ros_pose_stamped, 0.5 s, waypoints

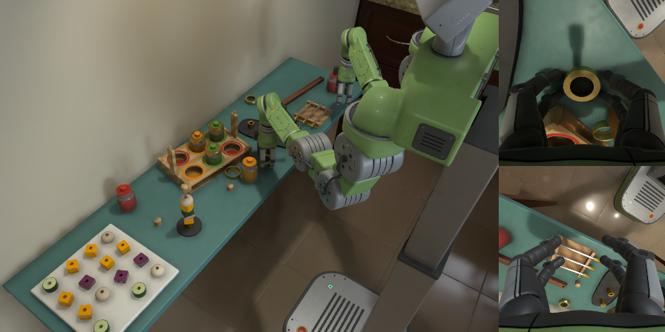R 402 -476 138, -1 0 -100, -47 88 0, 60, tips 18 -38 147, 18 38 147, -18 38 147, -18 -38 146. L 515 -99 16, 0 0 -100, -64 77 0, 61, tips 19 39 146, 18 -38 147, -18 -38 146, -18 38 146. Base. Camera -82 908 1131, 39 -59 -70, -82 -57 3
right_pose: {position: {x: 0.4018, y: -0.4755, z: 0.1385}, orientation: {x: 0.240, y: -0.971, z: 0.000, w: 0.005}}
right_gripper: {position: 0.0598}
right_thumb: {thumb_x: 0.0183, thumb_y: -0.0378, thumb_z: 0.1469}
right_index: {index_x: 0.0184, index_y: 0.0380, index_z: 0.1467}
right_middle: {middle_x: -0.0184, middle_y: 0.0378, middle_z: 0.1467}
right_ring: {ring_x: -0.0184, ring_y: -0.0377, ring_z: 0.1465}
left_pose: {position: {x: 0.5146, y: -0.0988, z: 0.0158}, orientation: {x: -0.342, y: 0.940, z: 0.000, w: 0.002}}
left_gripper: {position: 0.0607}
left_thumb: {thumb_x: 0.0187, thumb_y: 0.0385, thumb_z: 0.1462}
left_index: {index_x: 0.0184, index_y: -0.0382, index_z: 0.1468}
left_middle: {middle_x: -0.0184, middle_y: -0.0384, middle_z: 0.1463}
left_ring: {ring_x: -0.0184, ring_y: 0.0379, ring_z: 0.1464}
base: {forward: 0.0000, left: 0.0000, turn_left: 0.000}

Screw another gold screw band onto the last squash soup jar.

right_pose: {position: {x: 0.4020, y: -0.4751, z: 0.1387}, orientation: {x: 0.240, y: -0.971, z: 0.002, w: 0.006}}
right_gripper: {position: 0.0600}
right_thumb: {thumb_x: 0.0183, thumb_y: -0.0386, thumb_z: 0.1469}
right_index: {index_x: 0.0184, index_y: 0.0386, index_z: 0.1469}
right_middle: {middle_x: -0.0184, middle_y: 0.0373, middle_z: 0.1468}
right_ring: {ring_x: -0.0184, ring_y: -0.0381, ring_z: 0.1460}
left_pose: {position: {x: 0.5155, y: -0.0975, z: 0.0160}, orientation: {x: -0.342, y: 0.940, z: 0.000, w: 0.002}}
left_gripper: {position: 0.0493}
left_thumb: {thumb_x: 0.0187, thumb_y: 0.0305, thumb_z: 0.1462}
left_index: {index_x: 0.0184, index_y: -0.0297, index_z: 0.1468}
left_middle: {middle_x: -0.0184, middle_y: -0.0299, middle_z: 0.1463}
left_ring: {ring_x: -0.0184, ring_y: 0.0294, ring_z: 0.1464}
base: {forward: -0.0003, left: 0.0000, turn_left: 0.000}
